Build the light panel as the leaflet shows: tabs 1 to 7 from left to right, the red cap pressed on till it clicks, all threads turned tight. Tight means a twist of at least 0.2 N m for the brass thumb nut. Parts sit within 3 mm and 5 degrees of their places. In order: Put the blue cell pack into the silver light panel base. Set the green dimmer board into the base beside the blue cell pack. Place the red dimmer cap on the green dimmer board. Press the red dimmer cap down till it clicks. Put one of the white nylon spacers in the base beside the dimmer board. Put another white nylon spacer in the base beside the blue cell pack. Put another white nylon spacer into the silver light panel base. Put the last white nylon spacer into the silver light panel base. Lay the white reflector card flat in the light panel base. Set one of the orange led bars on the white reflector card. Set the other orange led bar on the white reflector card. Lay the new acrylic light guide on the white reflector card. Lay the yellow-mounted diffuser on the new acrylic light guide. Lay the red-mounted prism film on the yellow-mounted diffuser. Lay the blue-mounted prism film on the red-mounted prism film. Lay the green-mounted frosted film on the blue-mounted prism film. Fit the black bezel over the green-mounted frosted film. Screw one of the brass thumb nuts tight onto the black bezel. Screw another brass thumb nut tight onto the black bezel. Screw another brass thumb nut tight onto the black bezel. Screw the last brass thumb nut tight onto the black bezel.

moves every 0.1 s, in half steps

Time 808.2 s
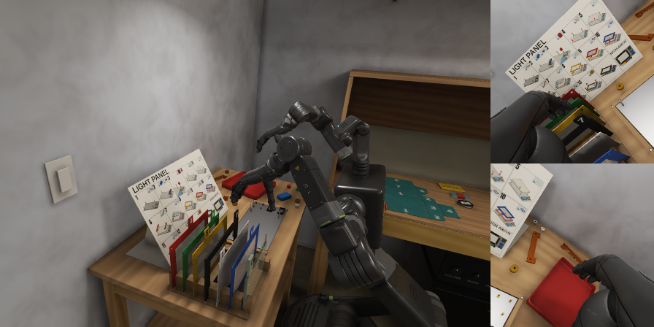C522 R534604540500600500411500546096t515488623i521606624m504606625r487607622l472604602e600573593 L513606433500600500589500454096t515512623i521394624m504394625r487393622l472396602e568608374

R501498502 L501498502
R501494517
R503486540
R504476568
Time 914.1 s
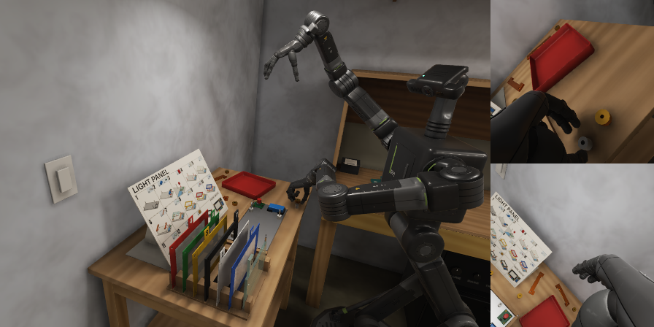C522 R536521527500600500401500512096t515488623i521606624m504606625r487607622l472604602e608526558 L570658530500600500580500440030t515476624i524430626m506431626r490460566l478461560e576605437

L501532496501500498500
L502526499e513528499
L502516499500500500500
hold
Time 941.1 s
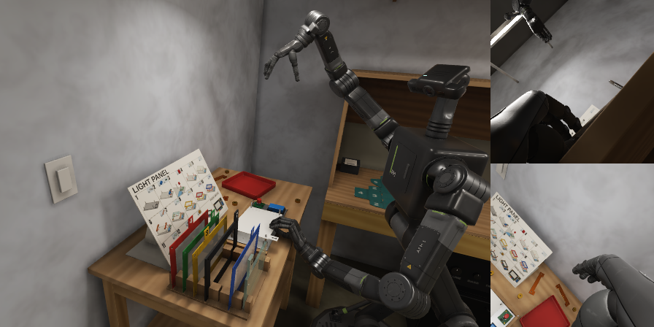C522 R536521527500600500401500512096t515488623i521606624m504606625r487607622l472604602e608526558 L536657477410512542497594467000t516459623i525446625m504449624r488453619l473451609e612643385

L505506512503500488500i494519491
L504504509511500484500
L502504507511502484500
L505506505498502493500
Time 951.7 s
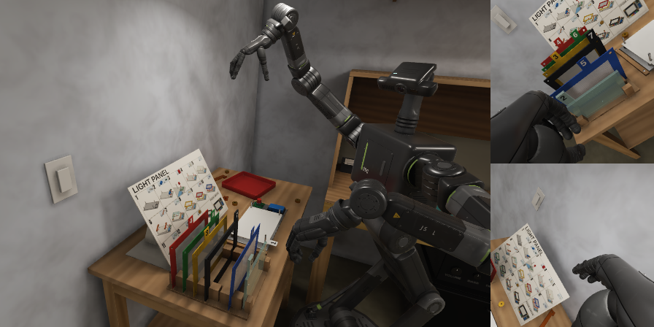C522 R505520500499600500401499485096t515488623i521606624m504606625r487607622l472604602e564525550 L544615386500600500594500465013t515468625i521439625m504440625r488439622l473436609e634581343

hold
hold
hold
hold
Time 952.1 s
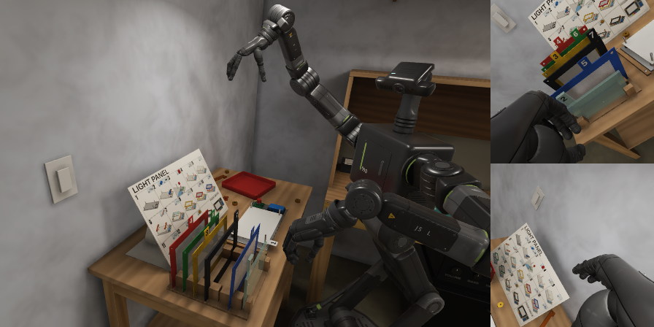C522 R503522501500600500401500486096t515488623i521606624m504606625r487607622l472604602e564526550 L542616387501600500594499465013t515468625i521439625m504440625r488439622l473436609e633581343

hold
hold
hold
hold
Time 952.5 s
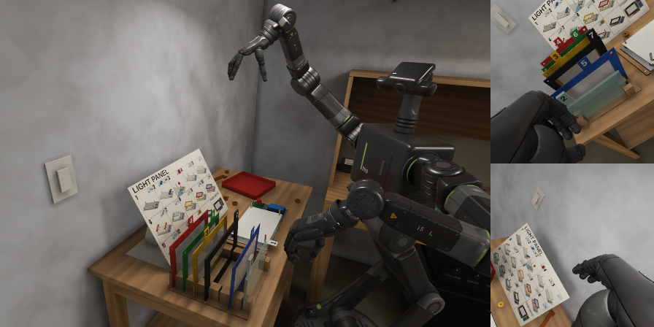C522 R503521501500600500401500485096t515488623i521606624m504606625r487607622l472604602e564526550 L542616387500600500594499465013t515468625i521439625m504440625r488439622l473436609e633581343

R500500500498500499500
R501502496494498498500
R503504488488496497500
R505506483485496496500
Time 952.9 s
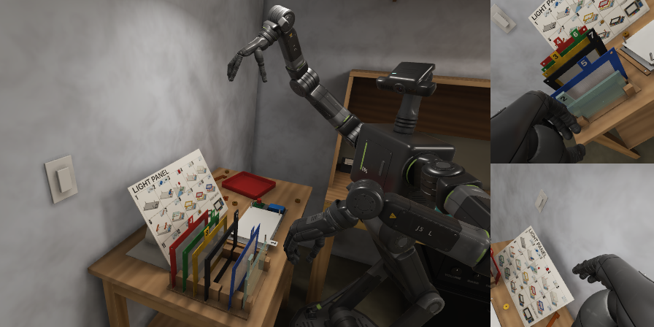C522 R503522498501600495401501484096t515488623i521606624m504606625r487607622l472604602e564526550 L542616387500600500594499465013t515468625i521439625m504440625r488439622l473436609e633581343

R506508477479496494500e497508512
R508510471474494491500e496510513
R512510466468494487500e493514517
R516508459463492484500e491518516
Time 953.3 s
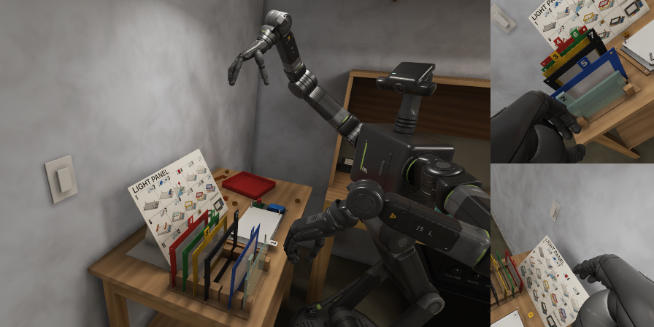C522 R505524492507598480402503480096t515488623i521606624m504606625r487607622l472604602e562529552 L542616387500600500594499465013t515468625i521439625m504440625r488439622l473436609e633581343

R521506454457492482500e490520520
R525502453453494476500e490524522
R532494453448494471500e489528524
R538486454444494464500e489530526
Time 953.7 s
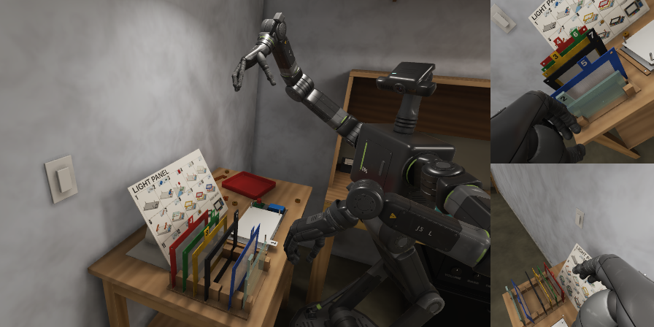C522 R511524480525582449405512473096t515488623i521606624m504606625r487607622l472604602e561533556 L542616387500600500594499465013t515468625i521439625m504440625r488439622l473436609e633581343

R541478457441494459500e490532528
R544468462439496452500e490534528
R545458471436496445500e491536531
R547446482437494437500e495538534
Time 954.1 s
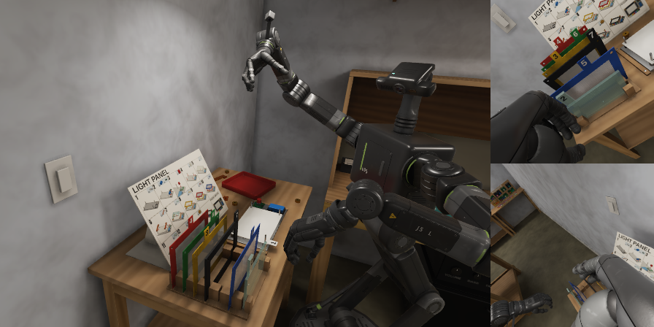C522 R520516471549543424413530461096t515488623i521606624m504606625r487607622l472604602e559539562 L542616387501600500594499465013t515468625i521439625m504440625r488439622l473436609e633581343

R543436495436494430500e493540533
R537426508437494422500e495540534
R526422526437492414500e496548536
R515418542439490406500e500546537
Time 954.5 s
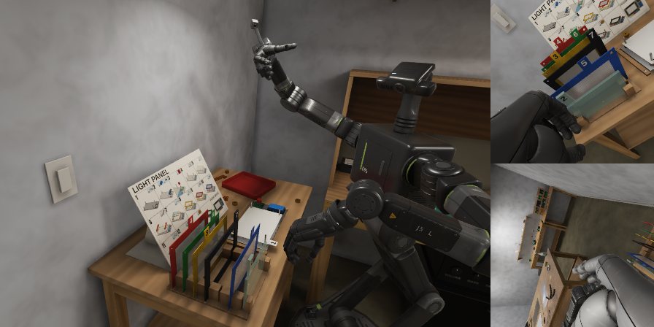C522 R526499473558478421437550440096t515488623i521606624m504606625r487607622l472604602e558547568 L542616387500600500594499465013t515468625i521439625m504440625r488439622l473436609e633581343

R502422554440486400500e502546538
R486424567442482395500e506544539
R468432578445478391500e508542538
R453442587446476387500e509542536
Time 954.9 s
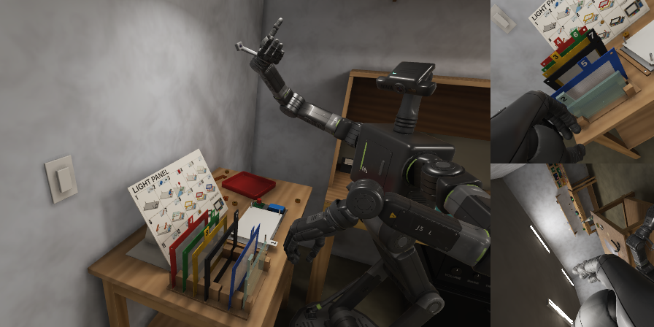C522 R521483487528420447484551415096t515488623i521606624m504606625r487607622l472604602e559555576 L542616387500600500594499465013t515468625i521439625m504440625r488439622l473436609e633581343

R441454592445472383500e509542534
R428468594446468379500e513540535
R421482590446464379500e514534531
R416496587443460376500e513528527
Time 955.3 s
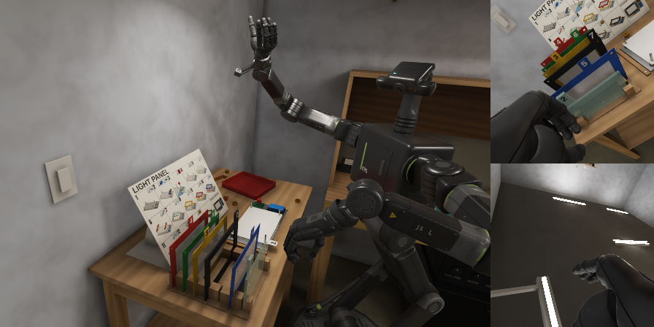C522 R504477505462410479531509405096t515488623i521606624m504606625r487607622l472604602e561562582 L542616387500600500594499465013t515468625i521439625m504440625r488439622l473436609e633581343

R419512575442456374500
R427528563444452374500
R442542544445452377500
R459554528450454382500
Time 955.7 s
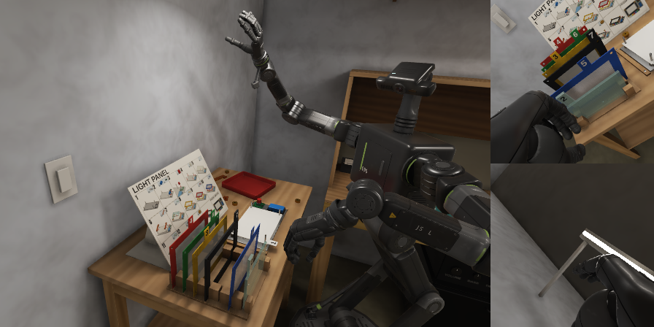C522 R489484516413453485540451423096t515488623i521606624m504606625r487607622l472604602e564566586 L542616387500600500594499465013t515468625i521439625m504440625r488439622l473436609e633581343

R478564511454456388500
R494570498462458392500
R508580488468462398500
R518590480477468402500
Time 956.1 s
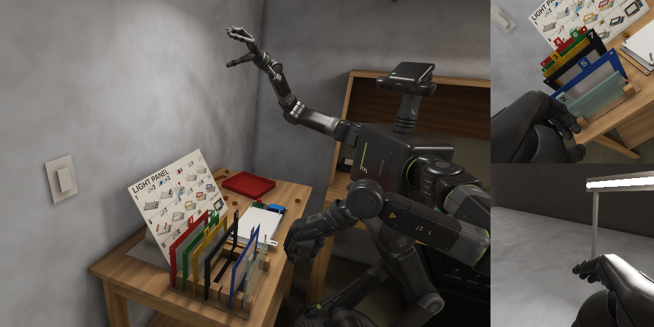C522 R487503515411521460501412452096t515488623i521606624m504606625r487607622l472604602e566566589 L542616387500600500594499465013t515468625i521439625m504440625r488439622l473436609e633581343

R525602478488476408500
R528614483499482413500
R526628489512488418500
R523642498523494425500e513492512
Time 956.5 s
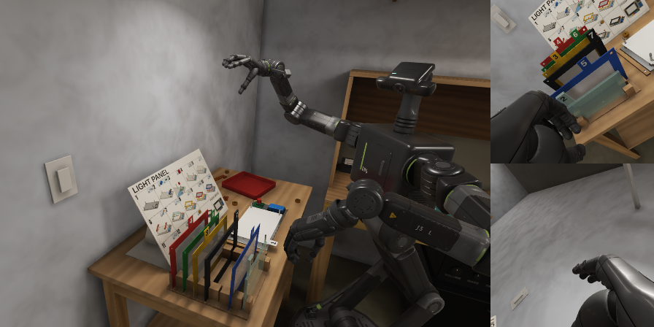C522 R493528511442566452458425449096t515488623i521606624m504606625r487607622l472604602e567567591 L542616387500600500594499465013t515468625i521439625m504440625r488439622l473436609e633581343

R520652512533500432500e513490512
R517652528539504440500e517490515
R517638536541504451500e513494512
R518624540538504459500e512492510
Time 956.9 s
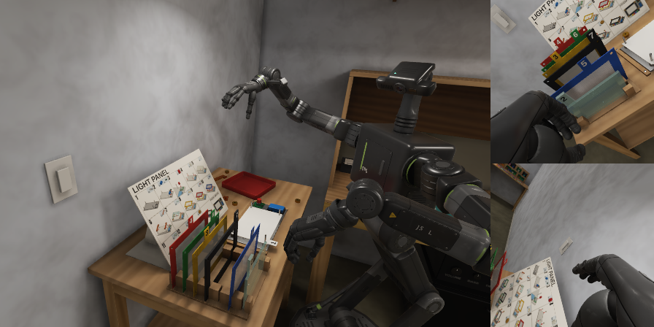C522 R497558517471592473434461436096t515488623i521606624m504606625r487607622l472604602e570565593 L542616387500600500594499465013t515468625i521439625m504440625r488439622l473436609e633581343

R519606543534502466500e512494510
R520586541529502471500e509494507
R518572538524502473500e507498506
R519560534521502477500e509496507
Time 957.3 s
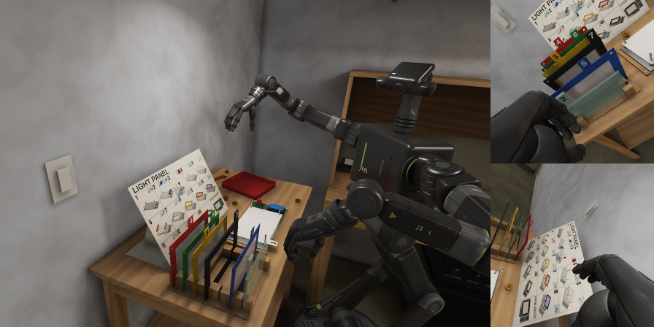C522 R501575525490599491428487432096t515488623i521606624m504606625r487607622l472604602e572565595 L542616387500600500594499465013t515468625i521439625m504440625r488439622l473436609e633581343

R517548528517500482500e505494504
R514536523512500487500
R510524515509500490500
R507514510
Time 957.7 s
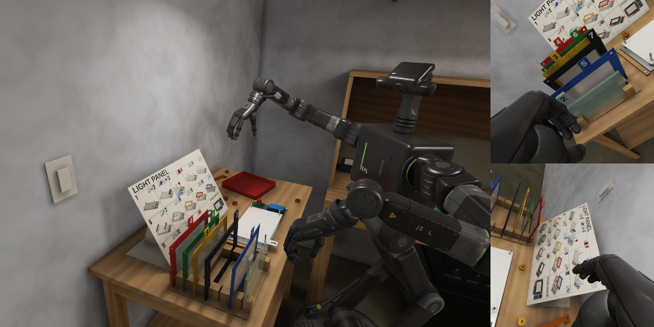C522 R504582529500600499427499432096t515488623i521606624m504606625r487607622l472604602e573564596 L542616387500600500594499465013t515468625i521439625m504440625r488439622l473436609e633581343

hold
hold
R502496501500500500500
hold
hold
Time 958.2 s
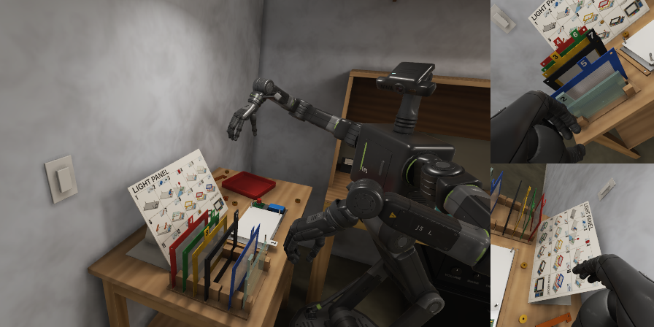C522 R504582530500600500427500432096t515488623i521606624m504606625r487607622l472604602e573564596 L542616387500600500594499465013t515468625i521439625m504440625r488439622l473436609e633581343

Rm500499500
Ri498500500m500485500r500492501l500499501
Ri496500500m500453485r500462496l502480507
Ri495500500m501445465r502437471l505448498
Rm502458453r502447450l507438471
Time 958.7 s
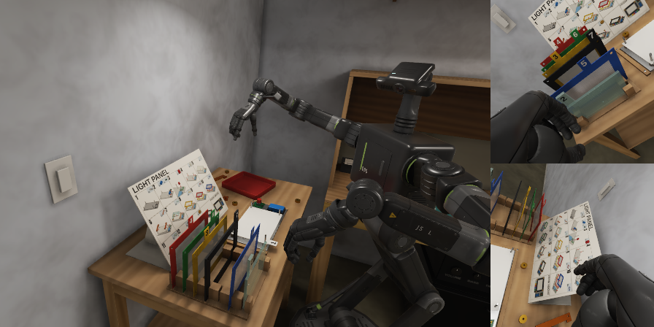C522 R504582530500600500427500432081t515488623i517606624m504561610r487566616l474580609e573564596 L542616387500600500594499465013t515468625i521439625m504440625r488439622l473436609e633581343

Ri498500500m502482464r502474451l505459452
Rr501495473l502487464
Rl500500482
hold
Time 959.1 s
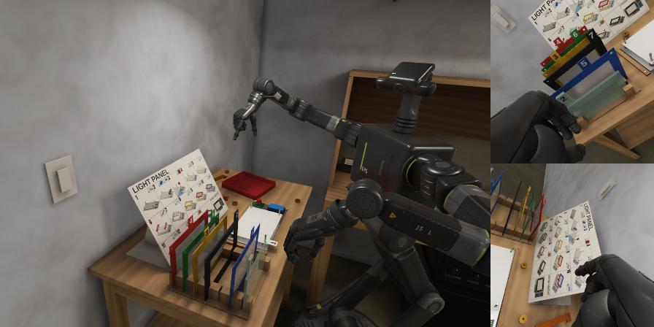C522 R504582530500600500427500432072t515488623i516605624m506543575r490540568l478539563e573564596 L542616387500600500594499465013t515468625i521439625m504440625r488439622l473436609e633581343

R501510513502498501500t500505501i500495501r500500498
R499528535503492503500t500511501i500489501
R496548561504486507500t500512501i500489501
R492562581506482510500t500511499i500488496
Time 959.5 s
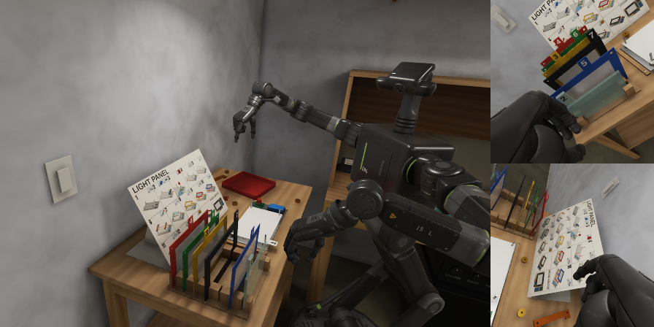C522 R504587535498600502430500428057t515498624i516595625m506543575r490540566l478539560e576567599 L542616387500600500594499465013t515468625i521439625m504440625r488439622l473436609e633581343

R491572591506480510500t500511493i500487487
R492578595507478510500t500512486i500486483
R489580590507476512500t501511484i501489487
R485584585507474512500t501509488i501491494e533520524
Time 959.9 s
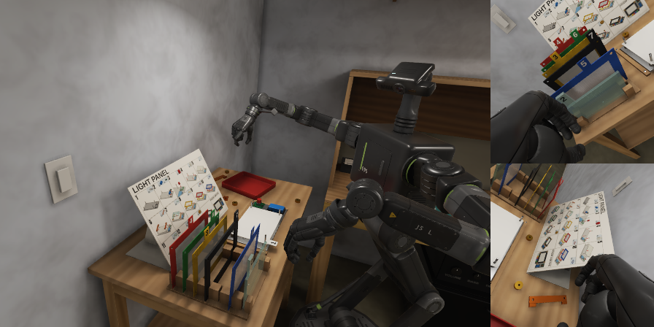C522 R501602553490599505442498419033t516513612i516577609m506543575r490540566l478539560e585574605 L542616387500600500594499465013t515468625i521439625m504440625r488439622l473436609e633581343

R477590568507474512500i500497499
R465598551508472515500t500503498i500497500
R456602525508470517500t500502500i500499500
R446600500508470517500t500503500i501496499m500500499r500501499l501501499
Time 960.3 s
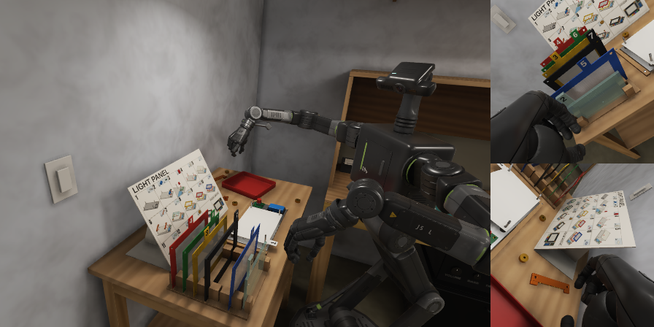C522 R495621564480598507458498409025t517519606i517573608m506543575r490540566l478539560e585578606 L542616387500600499594499465013t515468625i521439625m504440625r488439622l473436609e633581343

R441596473508472517500t500501500i500499500m500501500r500501500
R438588454506474514500t500502500i500498500
R437582441506474514500t500505499i500495499m500500498r500500498l500500498
R435578434504476514500t500499500i500501500m500499500r500500501l500499500e435534436
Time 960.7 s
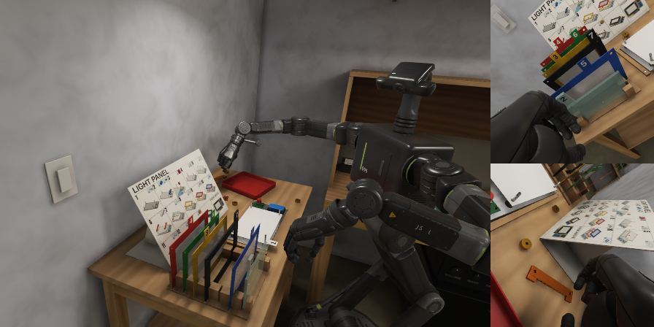C522 R484637558471595506473498404022t516521606i517570607m506544574r490541566l479539559e574586597 L542616387500600499594499465013t515468625i521439625m504440625r488439622l473436609e633581343

R438576433504478514500t501500500r500500501e435540428
R441574436504480514500t500499501m500500501l500500501e440542423
R452574447503482511500
R468570466502488507500
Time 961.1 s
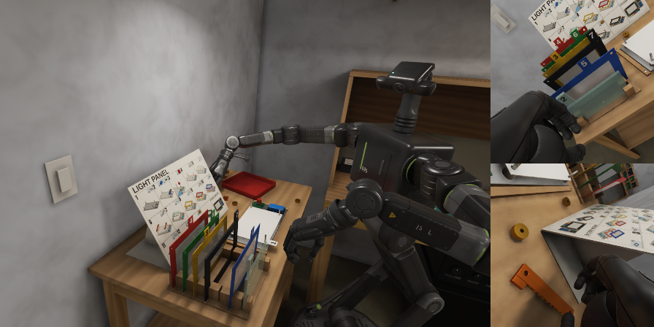C522 R470654544461592504489500401021t517522607i517572607m506543574r490540566l479539559e562594582 L542616387500600499594499465013t515468625i521439625m504440625r488439622l473436609e633581343

R486552484501494504500
R497526495
hold
hold
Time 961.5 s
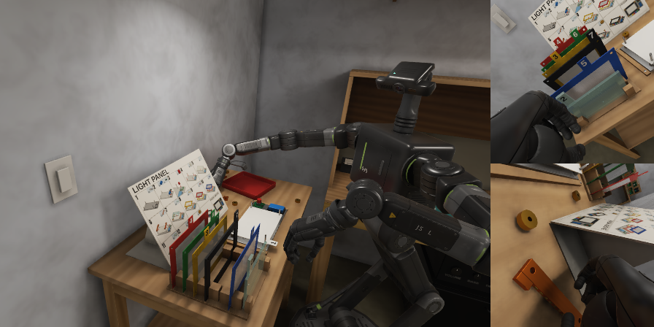C522 R468661542460591503492500400021t517522607i517572607m506543574r490540566l479539559e560598578 L542616387500600500594499465013t515468625i521439625m504440625r488439622l473436609e633581343

hold
hold
hold
hold
R502496499
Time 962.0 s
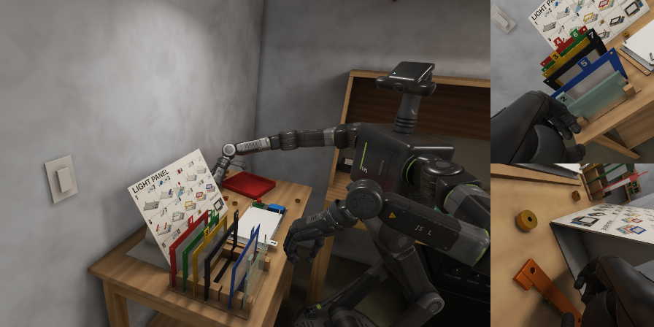C522 R468661542460591503492500400021t517522607i517572607m506543574r490540566l479539559e560598577 L542616387501600500594499465013t515468625i521439625m504440625r488439622l473436609e633581343

hold
R502496499
hold
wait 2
R501514502
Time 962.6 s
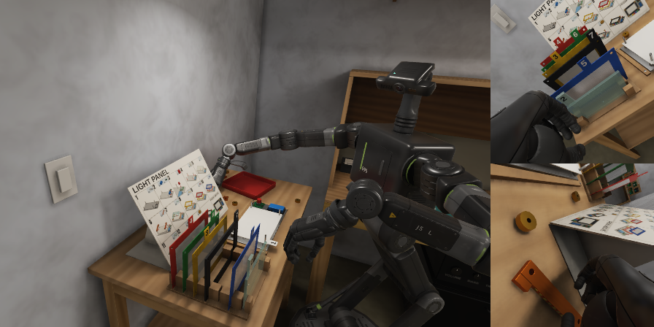C522 R468661542460591503492500400021t517522607i517572607m506543574r490540566l479539559e560598578 L542616387500600500594499465013t515468625i521439625m504440625r488439622l473436609e633581343

R501528502
R502536501
R500528500
R502516501
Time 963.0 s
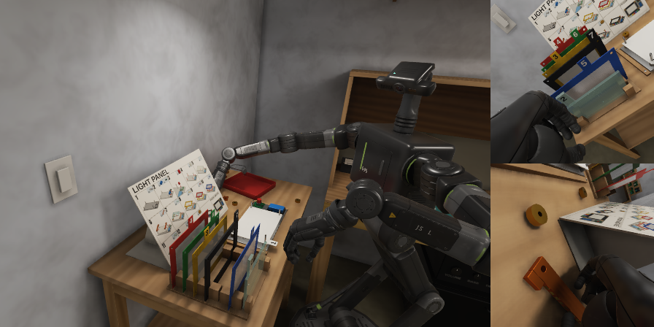C522 R468667542460591503492500400021t517522607i517572607m506543574r490540566l479539559e560601575 L542616387501600500594499465013t515468625i521439625m504440625r488439622l473436609e633581343

R502506501502500501500
hold
Rt501503500i500498501
Rt501505500i500496501
